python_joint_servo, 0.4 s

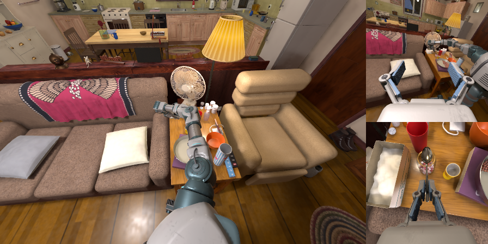R joints 73 73 -88 58 -116 100 134, 320 -741 125, -56 -36 -74, -55 84 1, 7. L joints 57 43 -8 100 -53 78 -26, 476 193 531, 6 -100 -7, -98 -7 17, 96. Torso joints 296. Base. Head -72 50. Camera 63 -76 915, 19 -61 -77, -95 -31 0
right.servo_j([1.272, 1.270, -1.540, 1.014, -2.020, 1.739, 2.336])
right.gripper.move(0.007)
left.servo_j([0.987, 0.750, -0.143, 1.750, -0.927, 1.366, -0.447])
left.gripper.move(0.096)
torso.move(0.296)
base.move(0.000, 0.000, 0.000)
head.move(-1.259, 0.874)

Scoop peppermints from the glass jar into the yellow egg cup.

right.servo_j([1.302, 1.357, -1.454, 1.007, -1.900, 1.678, 2.341])
head.move(-1.257, 0.874)
